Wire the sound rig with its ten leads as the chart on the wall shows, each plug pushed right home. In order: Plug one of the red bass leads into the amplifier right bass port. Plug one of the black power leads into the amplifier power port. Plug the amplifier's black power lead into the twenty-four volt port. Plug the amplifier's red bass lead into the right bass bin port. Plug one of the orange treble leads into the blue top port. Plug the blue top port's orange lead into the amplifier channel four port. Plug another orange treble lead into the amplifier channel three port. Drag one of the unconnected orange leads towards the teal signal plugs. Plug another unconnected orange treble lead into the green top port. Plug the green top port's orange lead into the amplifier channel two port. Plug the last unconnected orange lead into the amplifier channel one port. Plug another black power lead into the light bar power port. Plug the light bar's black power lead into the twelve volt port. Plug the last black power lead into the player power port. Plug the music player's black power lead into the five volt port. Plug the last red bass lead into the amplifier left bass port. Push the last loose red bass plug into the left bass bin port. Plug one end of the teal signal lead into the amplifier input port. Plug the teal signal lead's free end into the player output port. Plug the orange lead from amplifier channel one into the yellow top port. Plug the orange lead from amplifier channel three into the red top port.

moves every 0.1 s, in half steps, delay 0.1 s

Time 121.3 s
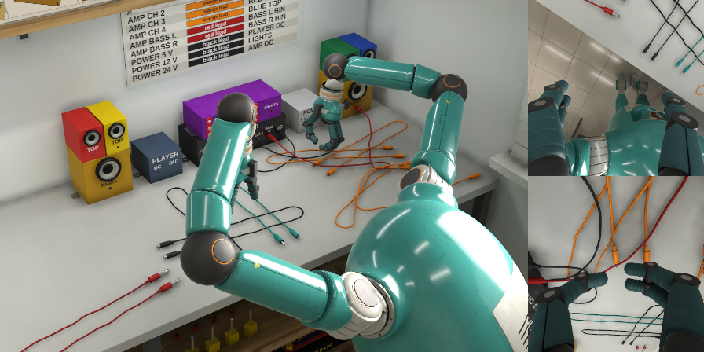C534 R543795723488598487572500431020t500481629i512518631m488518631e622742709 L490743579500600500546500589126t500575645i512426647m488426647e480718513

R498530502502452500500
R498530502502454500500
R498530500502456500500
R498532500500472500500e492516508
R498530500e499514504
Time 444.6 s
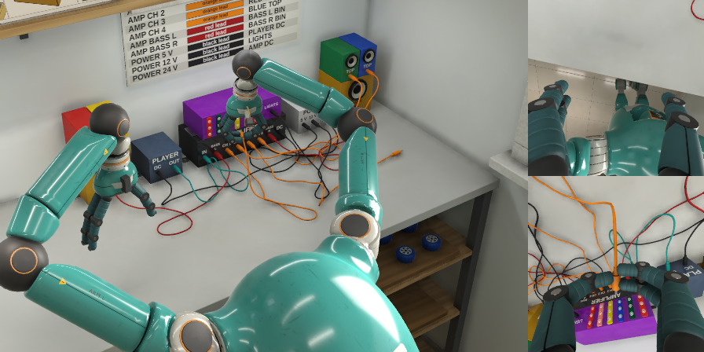C534 R490768691496598517403500476003t500489630i512509630m488510631e559741662 L432743567500600500572500569126t500575645i512426647m488426647e401718508

B502506525
B503509542
B503512555
B504514563
B504515566
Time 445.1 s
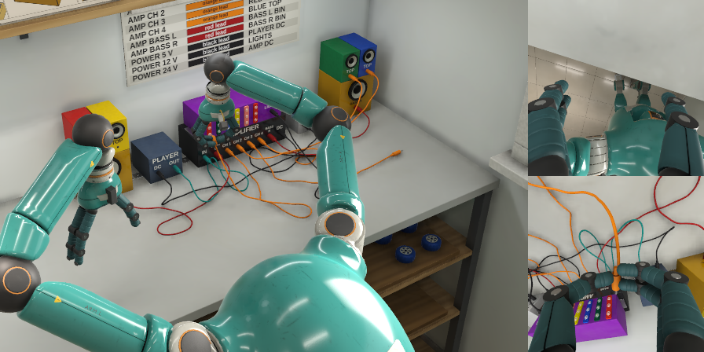C534 R469768684494598516406500465003t500489630i512509630m488510631e541741663 L425743554500600500564500577126t500575645i512426647m488426647e401718492

B504514563
B503512556
B502509543
B502505528
R502500502
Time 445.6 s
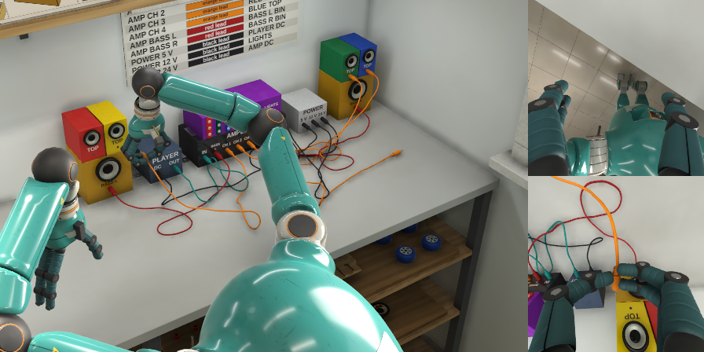C534 R429768663491598515416500445003t500489630i512509630m488510631e504741659 L415743527500600500545500589126t500575645i512426647m488426647e406718462

hold
hold
hold
hold
hold
